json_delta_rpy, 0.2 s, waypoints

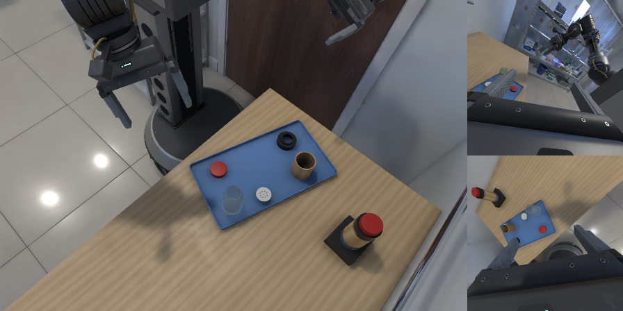R 374 -440 298, 43 1 -90, -54 -80 -27, 110. L 457 -52 339, -22 -97 -7, -92 19 33, 110. Base. Camera 703 -635 776, -29 40 -87, 75 66 5

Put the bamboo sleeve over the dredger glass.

{"right": {"position": {"x": -1.2, "y": -0.5, "z": 0.8}}, "left": {"position": {"x": -0.2, "y": -0.1, "z": -0.1}}, "base": {"forward": 17.7, "left": -0.9, "turn_left": -6.0}}
